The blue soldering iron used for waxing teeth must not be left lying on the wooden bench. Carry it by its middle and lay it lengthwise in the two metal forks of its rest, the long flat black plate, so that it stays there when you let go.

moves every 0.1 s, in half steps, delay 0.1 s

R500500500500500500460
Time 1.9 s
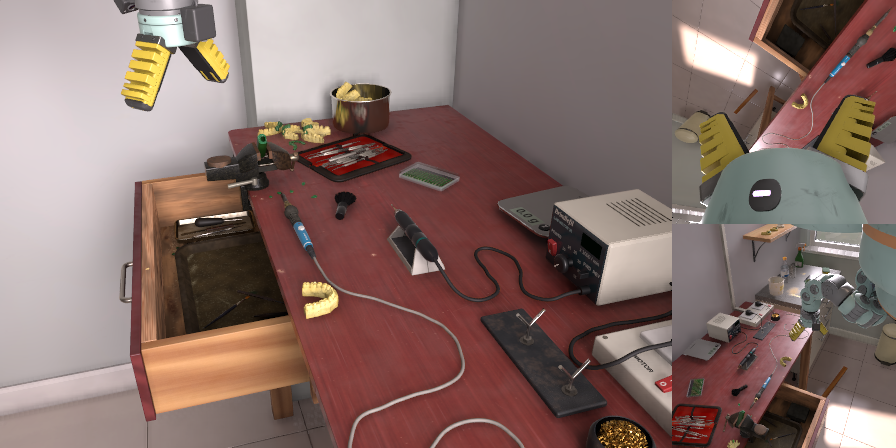C529 R453551431500600501555499584087e413505430

R506502509500504500460
R516508522500512500460
R532514545500522500500e532516511
R543522566500530500500e551526516
R554526580500538500460e566530517
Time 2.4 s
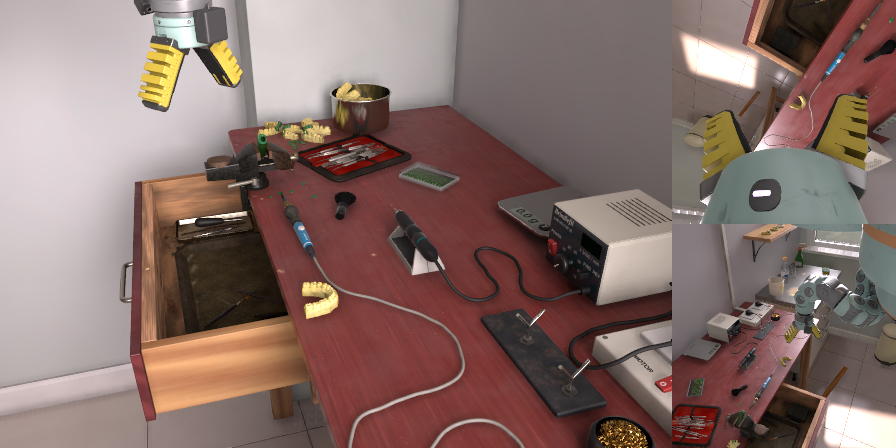C529 R458553437501600500563499578078e416506432

R557528584502542500462e576528518
R556526580502540500500e577524513
R548524571502534500500e573512510
R543520564502530500500
R541518560504530499500
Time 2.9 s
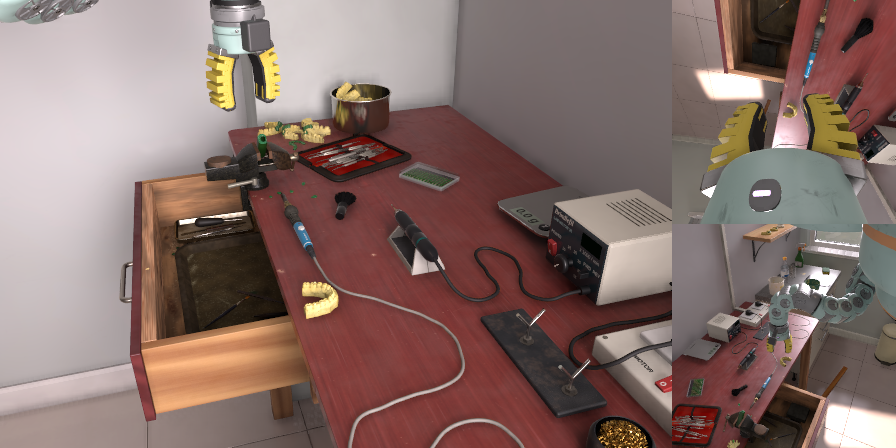C529 R471560457500600499584500554038e434512436

R540518556504528499500
R540516554502526500500e580494505
R535516551502524500500e579488509
R532512547502522500500e571478512
R521510531502518500500e552476509
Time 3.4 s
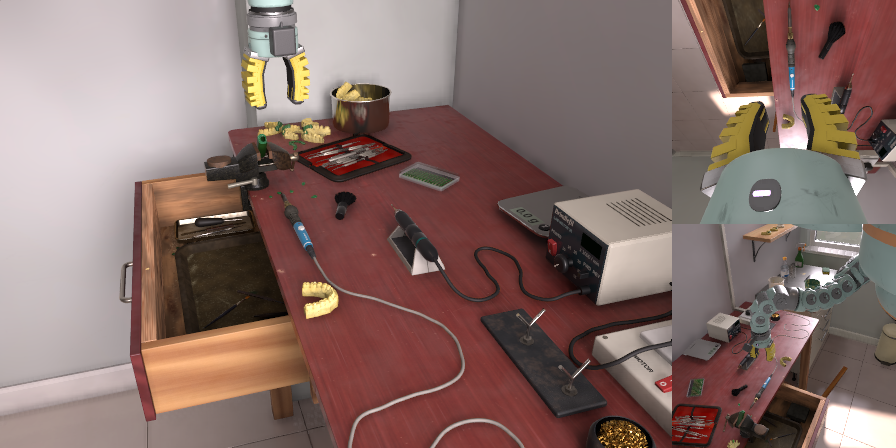C529 R480564470500600499594500534038e454510437

R513502518e526486508
hold
hold
R500500500
hold
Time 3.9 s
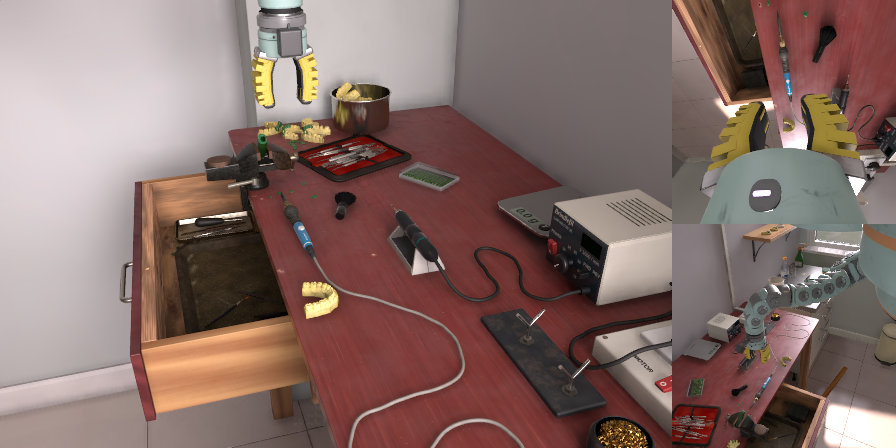C529 R482565473500600500596500528038e461507439

hold
hold
R500506500
R500516500e502514500
R500530500e502530500
R500542500e500544500
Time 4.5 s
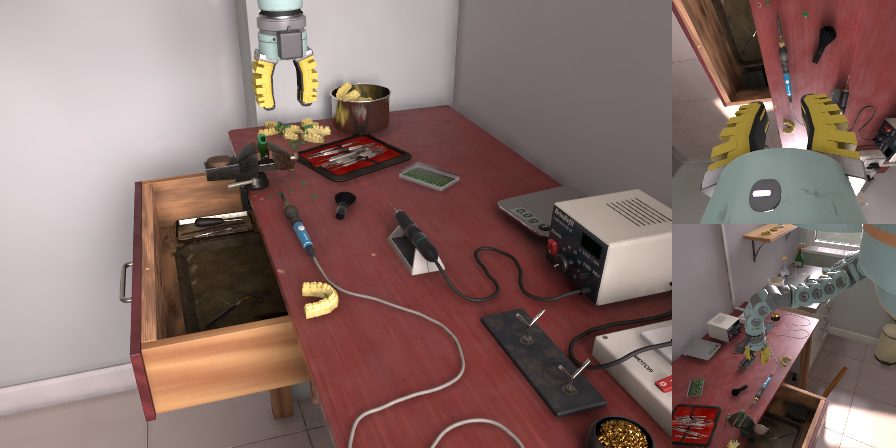C529 R482566473500600500596500529038e460508438

R500550500e502548500
R500558500e502550500
R500556500e502550500
R500548502e500548500
R500546502e500548500
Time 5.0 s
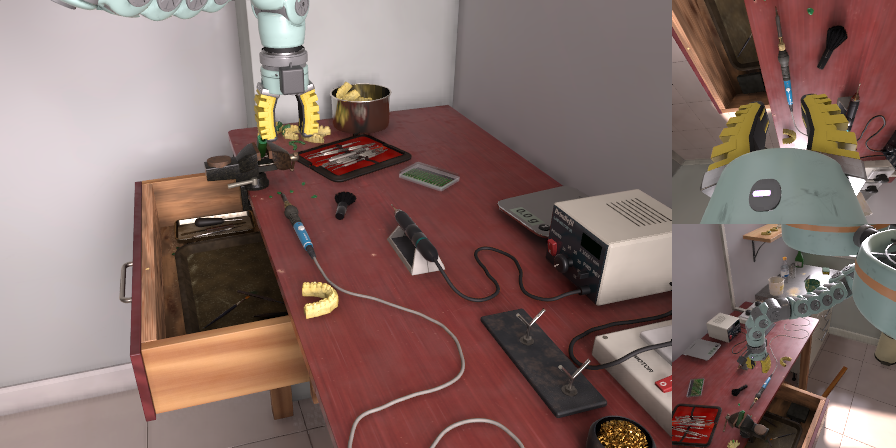C529 R482579473500600500596500529038e461520438

R500546500e500548500
R502550500e500550500
R500548500e500548500
R500548500e500548500
R500546500e500548500
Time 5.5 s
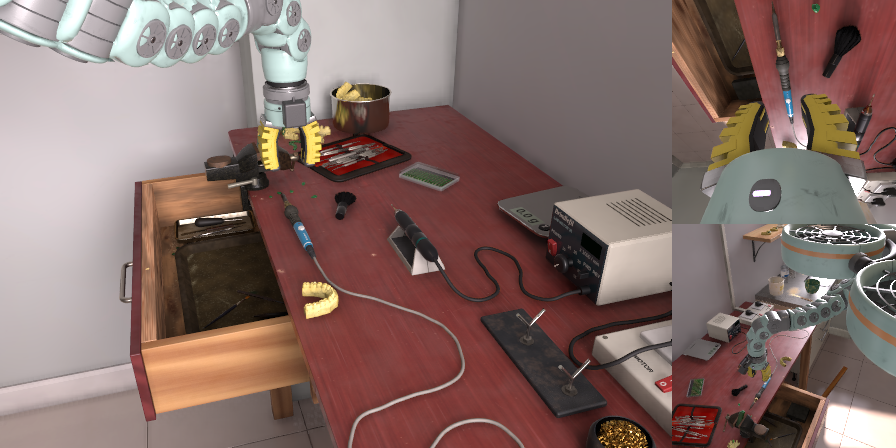C529 R482591473500600500596500529038e461532438

R500548500e500548500
R500546500e500548500
R500544500e500548500
R500538500e498546500
R500528500e498536500
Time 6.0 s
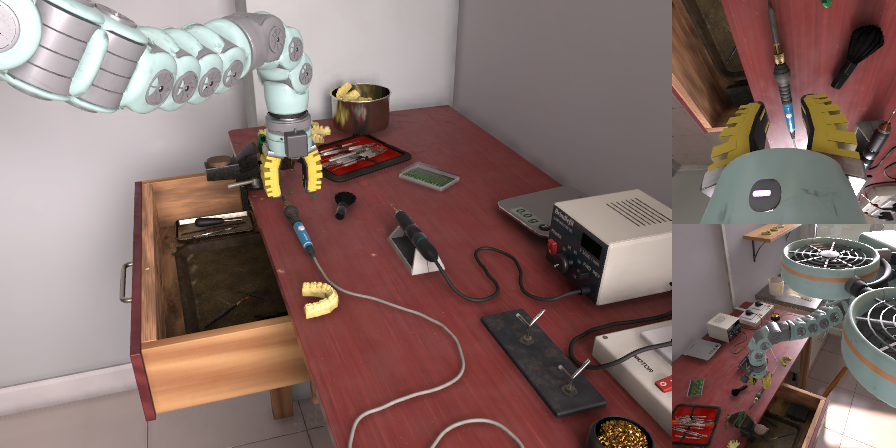C529 R482603473500600500596500529038e461544438

R502514500e500518500
Re500506502
R500502500
hold
hold
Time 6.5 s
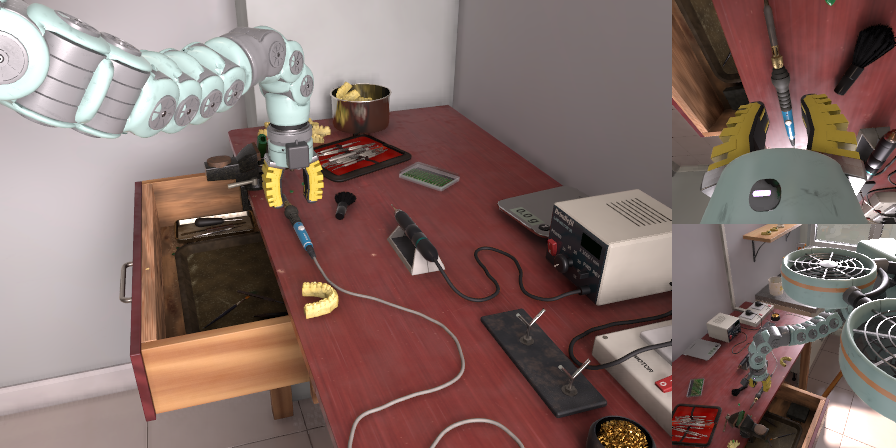C529 R482607473500600500596500528038e460549438

hold
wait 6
R501512496
R503524491
R502538489
R503540493500500502500
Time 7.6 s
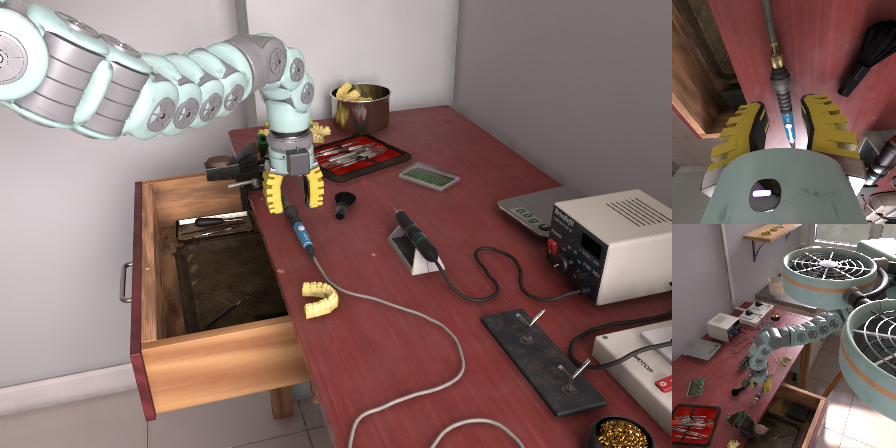C529 R483610472500600500596500529038e460550438

R503534495
R504524497500500500500
hold
R500504502
hold
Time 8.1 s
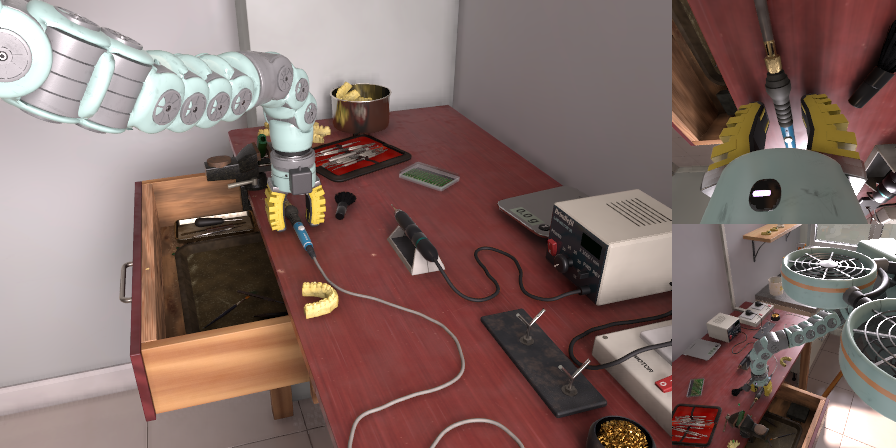C529 R483616471500600500596500529038e463552438

R500502500500500500462
hold
hold
R498500498
hold
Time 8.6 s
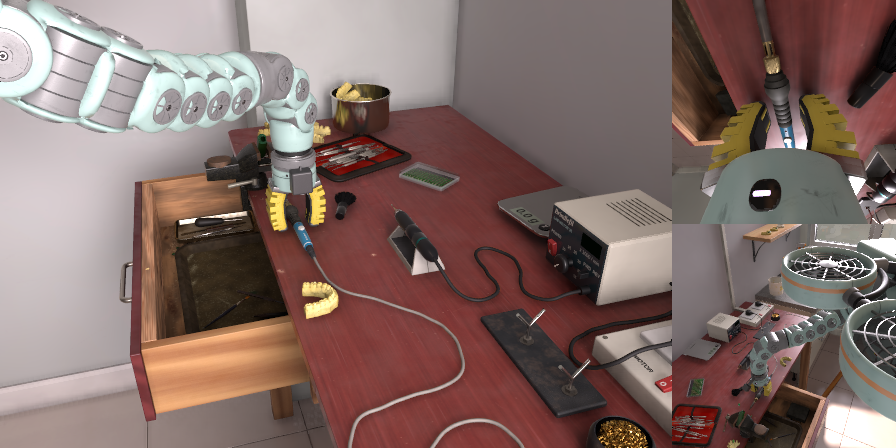C529 R483616471500600500596500529031e463552438

hold
hold
hold
hold
hold
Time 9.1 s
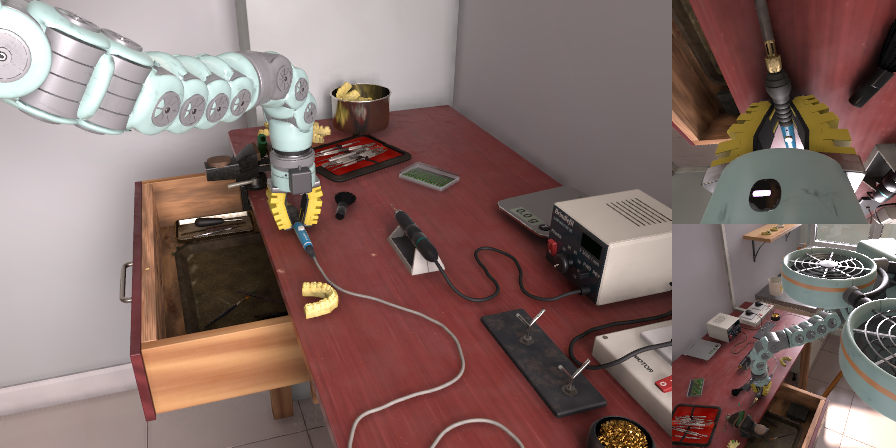C529 R483616471500600500596500529014e463552438

hold
hold
R502486498
R505466493
R513452480501498496500e481496485
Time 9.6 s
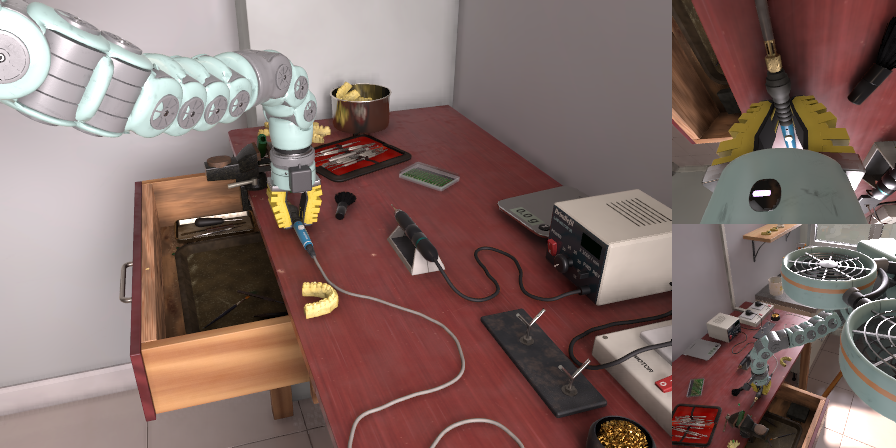C529 R483614471500600500596500529013e462552437

R518450464501500494500e474496480
R522454452501500492500
R529460442502500489500
R533466432502500486500
R539474418503502483500
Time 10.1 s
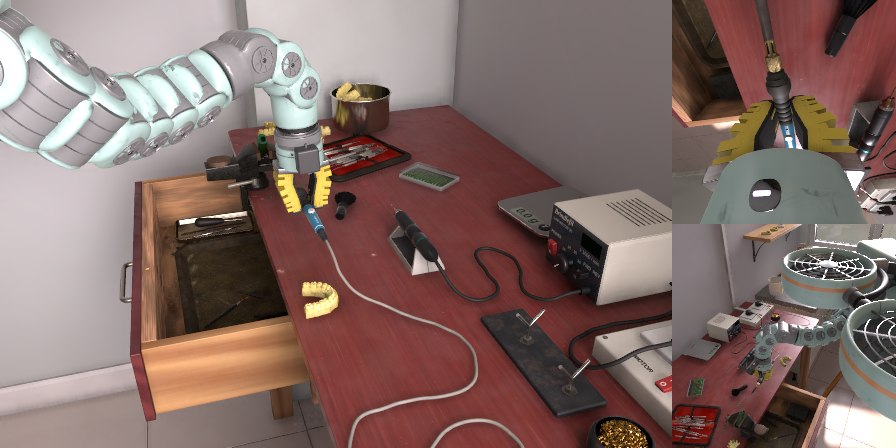C529 R489603460507600502596493529012e454552433

R541480408503502479500
R548484397502502477500
R549488394502502477500
R551492392502500477500
R551496394502500477500
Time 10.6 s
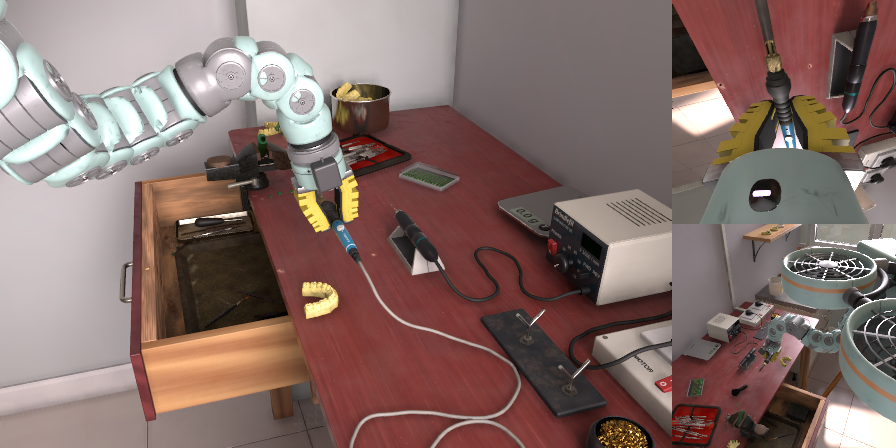C529 R500598436524597506594475525012e447555428

R553500394504502477500
R551504396504502477500e516516453
R551504396506502477500
R550508396504502477500
R551508394504502477500
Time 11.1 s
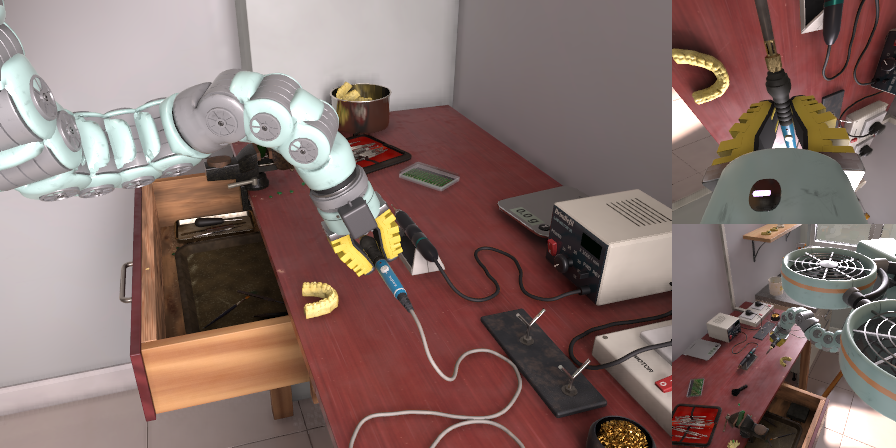C529 R513599410542590510587457523012e451560416

R551510396506502477500
R550512398507502479500
R546514401507502479500
R542512412505502481500
R531510432504502485500
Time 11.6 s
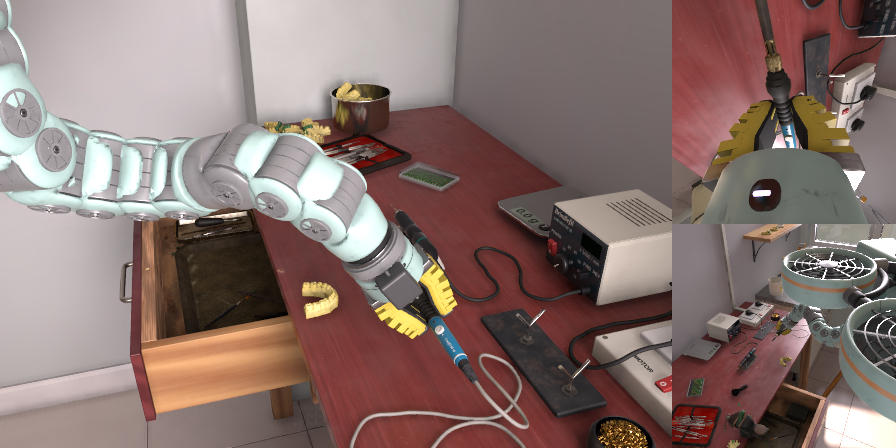C529 R525602383558580512578440519012e458566399

R520506460502500489500
R509504482
hold
hold
hold
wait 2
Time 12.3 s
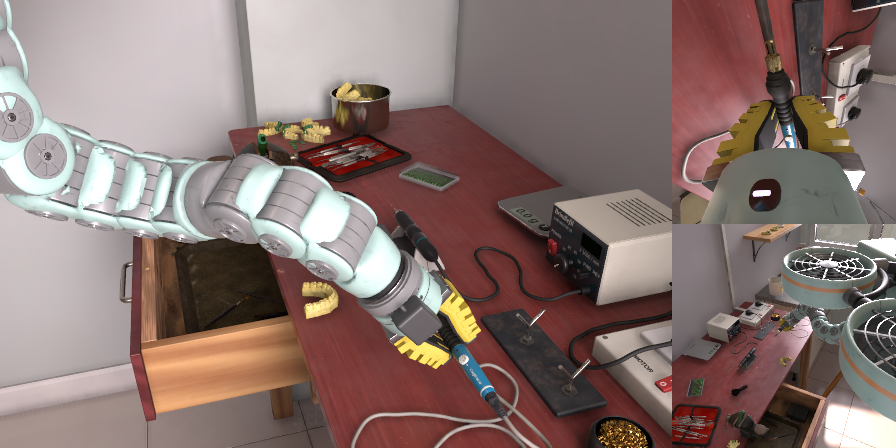C529 R529603376563576513574436519012e461568391

R500500502
hold
R500498502
hold
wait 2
R512500486
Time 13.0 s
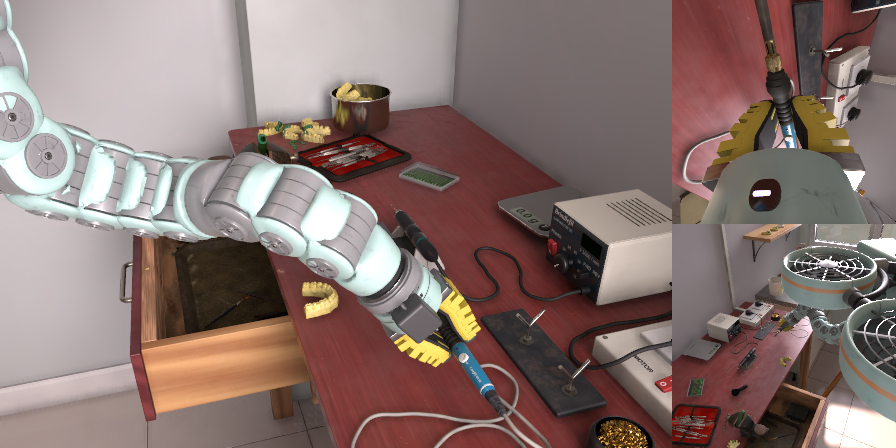C529 R529603376563576513574436519012e461568391

R526498471
R550494459
R567492462
R580492480500502498500
R582494504
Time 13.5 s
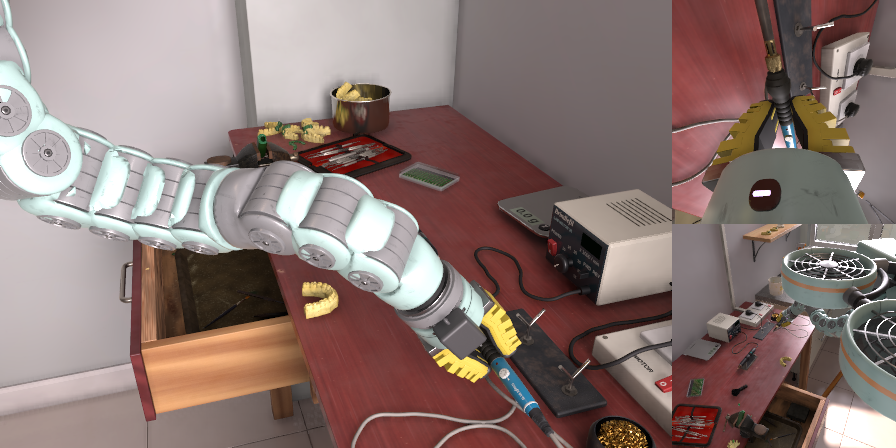C529 R540602369563577513575436519012e468566382

R572498532
R564496544e546474484
R550500542e539478491
R538504532
R521516517500500500500
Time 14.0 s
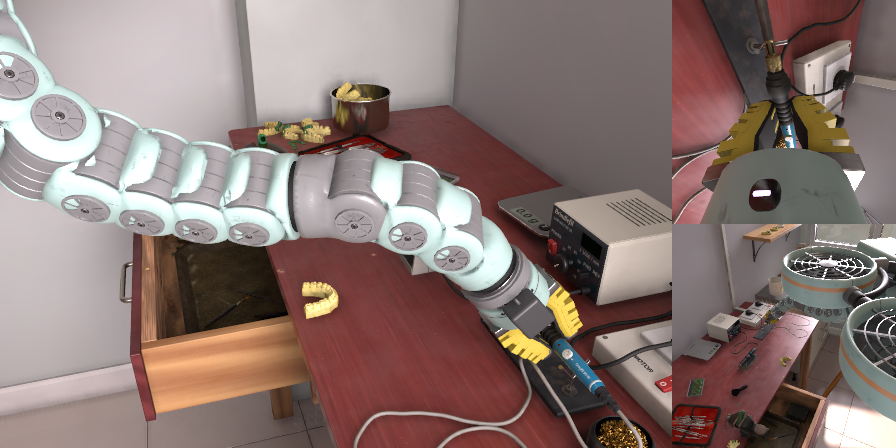C529 R556602376563576512574435518012e481560374

R512524512
R505528505
R502522502
R500510500
R500502500
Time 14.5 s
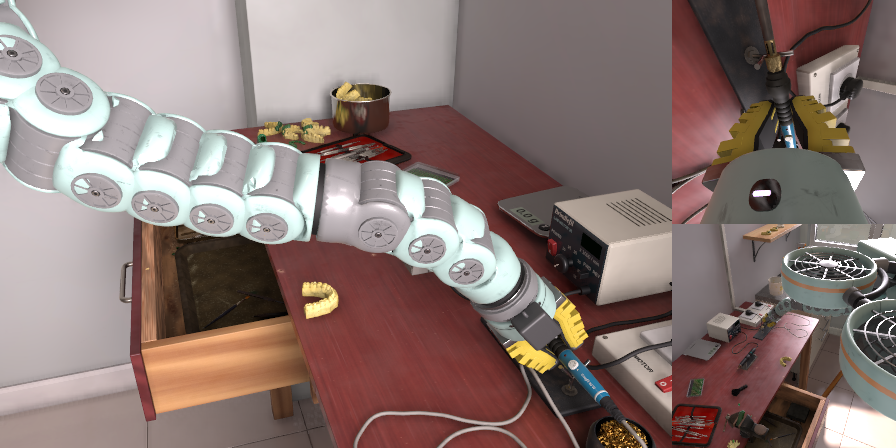C529 R558607378564576512574435518012e485557371

hold
hold
hold
R500500502500500500525
hold
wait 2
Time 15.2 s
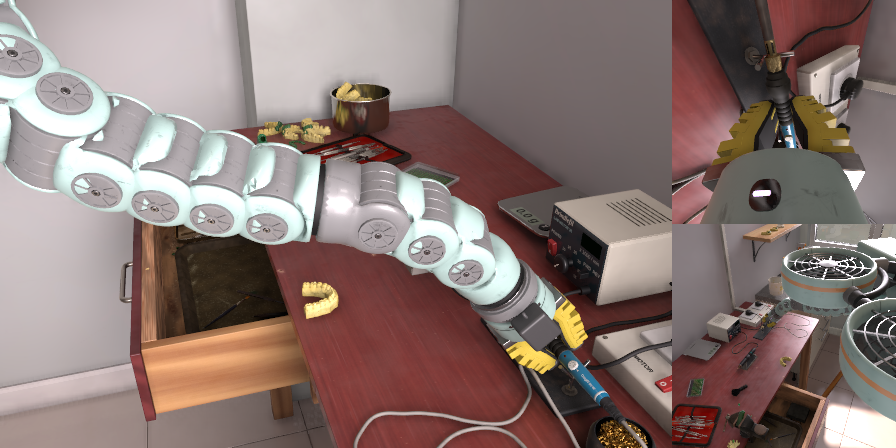C529 R558608378564576512574435518012e485557371

hold
hold
hold
hold
R496496499500500500509
R488484498
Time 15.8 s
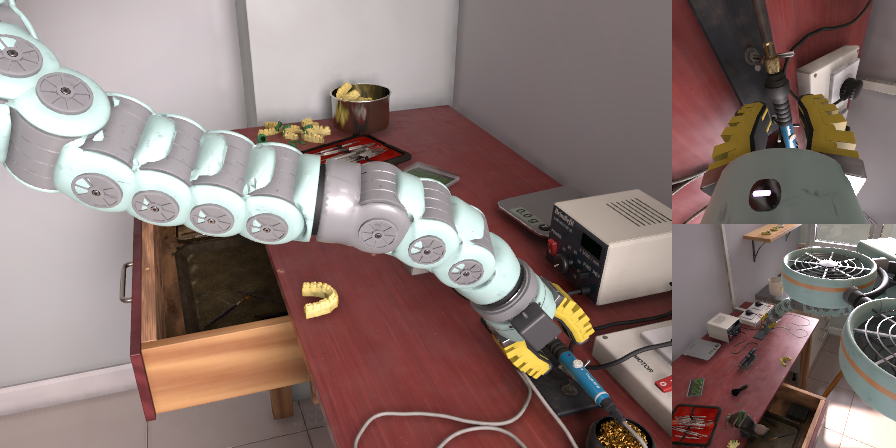C529 R558608378564576512574435518032e485557371

R479468497
R473454494
R471442495
R468434493
R473430494
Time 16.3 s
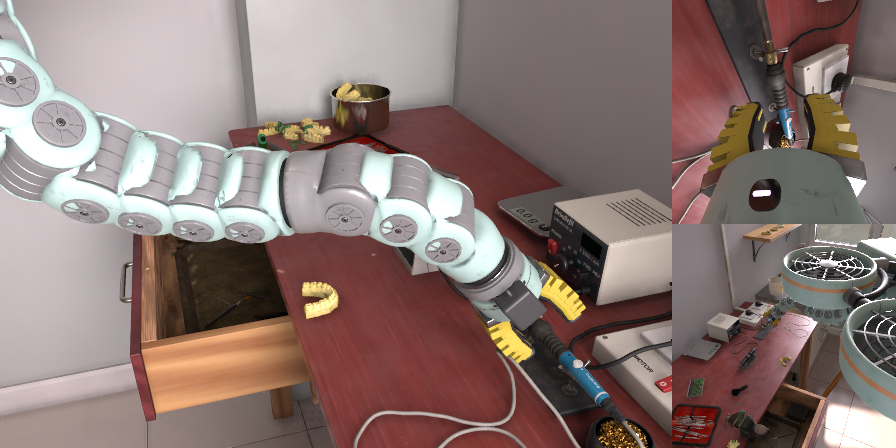C529 R553599377564576512574435518043e478560378

R479442495e496474523
R489460498
R496480501
hold
hold
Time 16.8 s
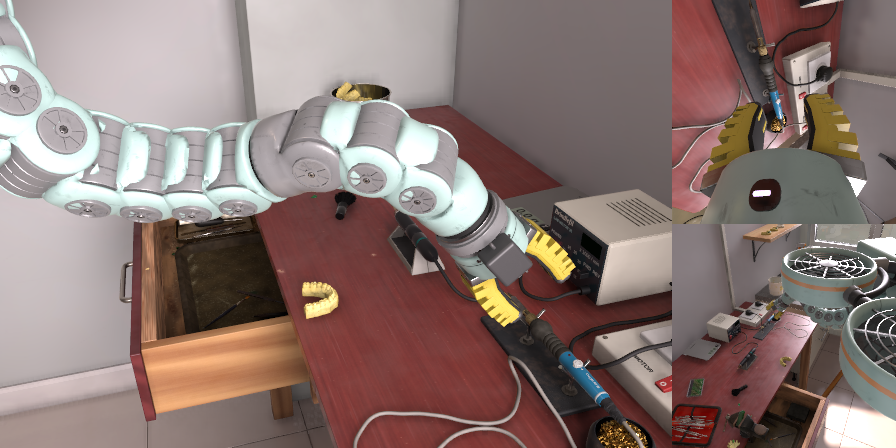C529 R548586376564576512574435518043e476556383

hold
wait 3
R500500498
hold
hold
hold
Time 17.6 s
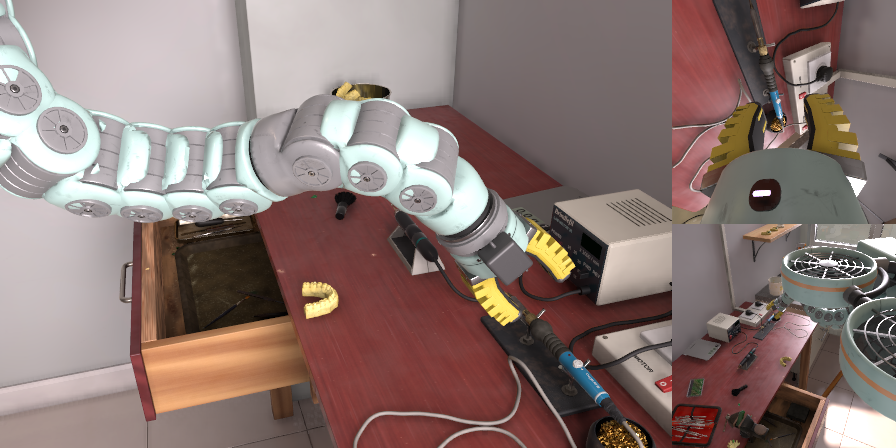C529 R548587376564576512574435518043e476556383

hold
hold
hold
hold
hold
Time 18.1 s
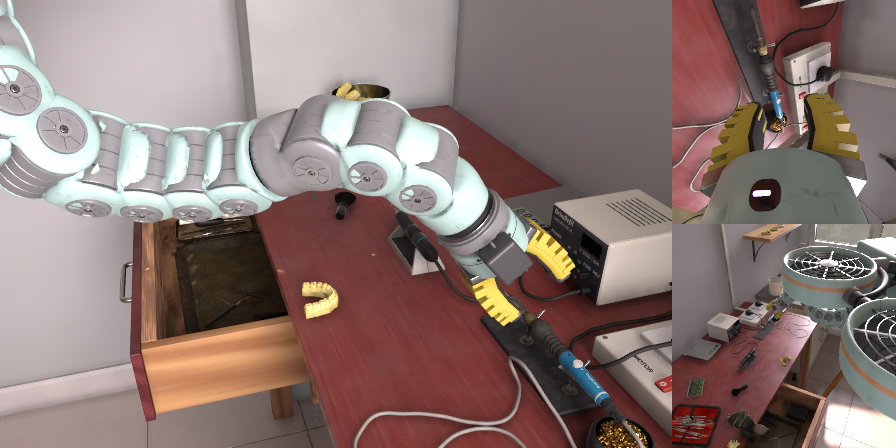C529 R548587376564576512574435518043e476556383

hold
hold
hold
hold
hold
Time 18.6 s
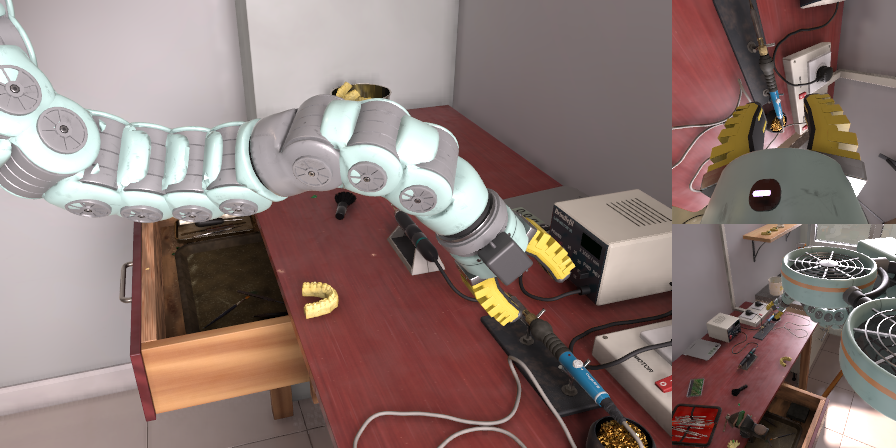C529 R548587376564576512574435518043e476556383

done
